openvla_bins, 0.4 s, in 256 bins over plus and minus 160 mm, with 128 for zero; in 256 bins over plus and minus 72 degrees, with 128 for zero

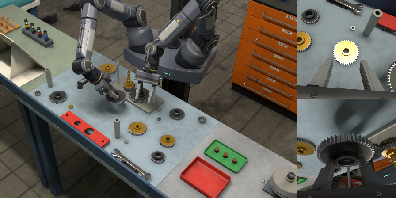R -157 -27 1691, 57 51 64, -19 -68 71, 42. L -24 -3 1633, -23 97 11, -94 -25 22, 48. Base. Camera 1246, 3 -73 -68

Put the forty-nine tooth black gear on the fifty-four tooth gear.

154 88 117 128 115 116 75 171 189 114 128 123 123 110 128 128 128
